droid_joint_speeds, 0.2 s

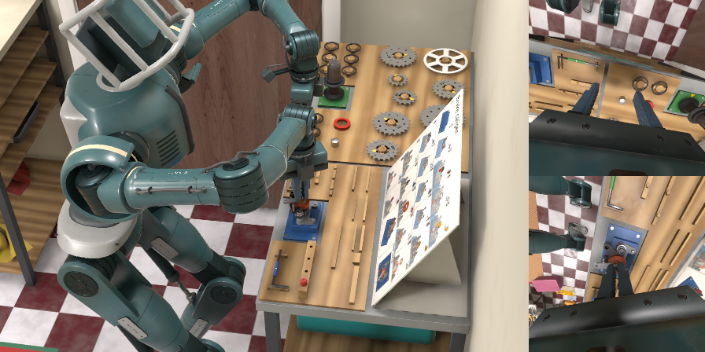R joints 109 15 -107 102 -75 75 144, 401 -6 89, 0 0 -100, 88 48 0, 7. L joints 99 60 -91 122 -83 93 -119, 376 232 112, 0 -1 -100, 1 100 -1, 61. Torso joints 362. Base. Camera 630 -1411 1428, -16 73 -67, 98 17 -5

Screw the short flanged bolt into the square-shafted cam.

[0.12, -0.04, -0.13, 0.02, 0.07, -0.13, 1.08, 0.80, -0.01, 0.00, 0.00, 0.00, -0.01, -0.01, 0.00, 0.45, 0.003, 0.000, 0.000, 0.00]
